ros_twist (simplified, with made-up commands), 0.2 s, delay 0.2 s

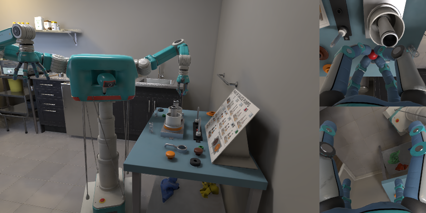R 328 -332 339, 0 0 -100, 0 100 0, 126, tips 0 -73 123, 72 0 123, 0 72 123, -72 0 123. L 257 497 226, -3 1 -100, 38 -92 -2, 12, tips 0 12 123, 13 0 123, 0 -13 123, -13 0 123. Base. Camera 1378 62 500, -93 24 -29, 24 97 4

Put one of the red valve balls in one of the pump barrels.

right_twist: {linear: {x: 0.000, y: 0.000, z: 0.000}, angular: {x: 0.00, y: 0.00, z: 0.00}}
right_gripper: {position: 0.126}
right_thumb: {thumb_x: 0.000, thumb_y: 0.000, thumb_z: 0.000}
right_index: {index_x: 0.000, index_y: 0.000, index_z: 0.000}
right_middle: {middle_x: 0.000, middle_y: 0.000, middle_z: 0.000}
right_ring: {ring_x: 0.000, ring_y: 0.000, ring_z: 0.000}
left_twist: {linear: {x: -0.009, y: -0.031, z: -0.005}, angular: {x: 0.00, y: -0.02, z: 0.02}}
left_gripper: {position: 0.000}
left_thumb: {thumb_x: 0.000, thumb_y: 0.000, thumb_z: 0.000}
left_index: {index_x: 0.000, index_y: 0.000, index_z: 0.000}
left_middle: {middle_x: 0.000, middle_y: 0.000, middle_z: 0.000}
left_ring: {ring_x: 0.000, ring_y: 0.000, ring_z: 0.000}
cmd_vel: {linear: {x: 0.000, y: 0.000}, angular: {z: 0.00}}
